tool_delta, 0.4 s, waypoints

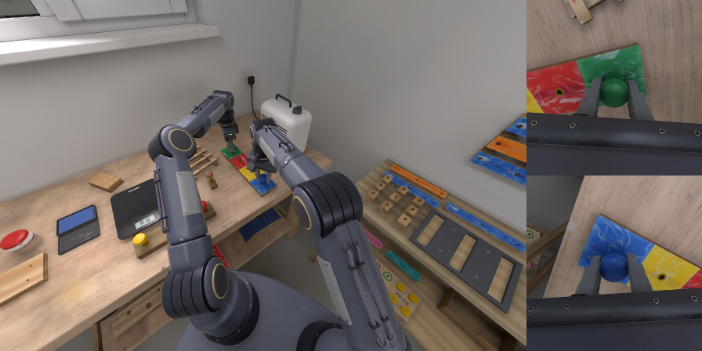R 1 528 459, 0 100 0, -94 0 34, 32. L -154 529 661, 0 100 0, -32 0 95, 32. Base. Camera 575, 0 74 67, 100 0 0

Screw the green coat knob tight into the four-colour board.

R500500502501500606468 L500500501500500605468 B500500500
